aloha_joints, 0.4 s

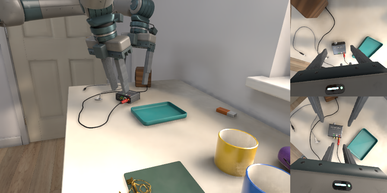R joints 105 12 -103 114 -97 64 -124, 524 99 76, 21 25 -95, 76 -65 0, 36. L joints 102 43 -103 102 110 -80 106, 573 195 77, -14 -17 -97, 76 -65 0, 100. Torso joints 635. Camera 512 -502 262, 15 93 -34, 99 -15 3
[1.781, 0.743, -1.792, 1.782, 1.921, -1.395, 1.847, 0.78, 1.824, 0.202, -1.789, 1.982, -1.691, 1.120, -2.168, 0.28, 0.635]

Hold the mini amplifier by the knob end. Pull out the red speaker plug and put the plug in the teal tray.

[1.761, 0.740, -1.799, 1.791, 1.898, -1.375, 1.851, 0.78, 1.801, 0.193, -1.804, 1.969, -1.717, 1.111, -2.166, 0.28, 0.635]
